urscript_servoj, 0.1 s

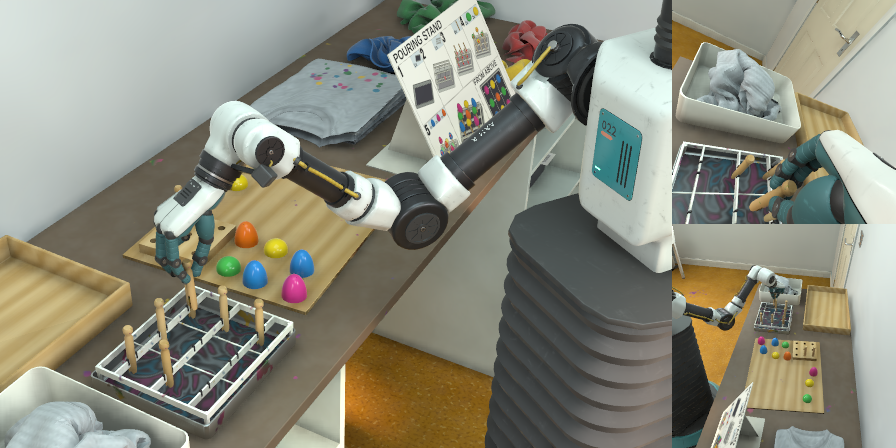R joints 45 8 88 16 -93 -4, 626 -255 187, 2 7 -100, 99 15 3, 3, tips 15 39 124, 24 58 125, 6 56 125, -10 43 56, -22 42 51. Torso joints 340. Base. Camera 921 855 1025, -36 -75 -56, -90 43 0
servoj([0.7842, 0.1426, 1.5445, 0.2830, -1.6164, -0.0785])
rq_move(247)
set_thumb([0.015, 0.039, 0.124])
set_index([0.024, 0.058, 0.125])
set_middle([0.006, 0.056, 0.125])
set_ring([-0.010, 0.043, 0.056])
set_little([-0.022, 0.042, 0.051])
set_torso([0.340])
set_base([0.000, 0.000, 0.0000])

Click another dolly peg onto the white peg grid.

servoj([0.7732, -0.0132, 1.4761, 0.1012, -1.5252, -0.0902])
rq_move(255)
set_thumb([0.016, 0.054, 0.119])
set_index([0.022, 0.049, 0.122])
set_middle([0.006, 0.050, 0.122])
set_little([-0.021, 0.042, 0.051])
set_base([0.000, 0.000, 0.0001])
